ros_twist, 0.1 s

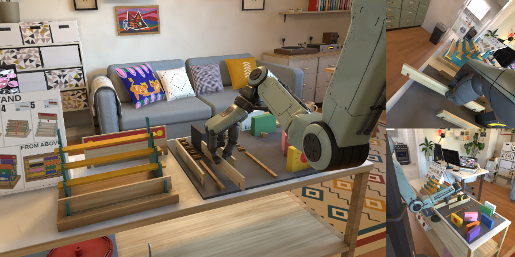R 388 -330 61, 7 3 -100, 88 47 7, 0, tips 19 47 148, 22 67 150, 8 53 77, -13 51 68. Base. Camera 277 491 469, 21 -91 -35, -98 -22 -4

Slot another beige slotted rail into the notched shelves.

twist: {linear: {x: -0.001, y: 0.000, z: 0.077}, angular: {x: 0.00, y: 0.00, z: 0.00}}
gripper: {position: 0.000}
thumb: {thumb_x: 0.000, thumb_y: 0.000, thumb_z: 0.000}
index: {index_x: 0.000, index_y: 0.000, index_z: 0.000}
middle: {middle_x: 0.000, middle_y: 0.000, middle_z: 0.000}
ring: {ring_x: 0.000, ring_y: 0.000, ring_z: 0.000}
cmd_vel: {linear: {x: 0.000, y: 0.000}, angular: {z: 0.00}}
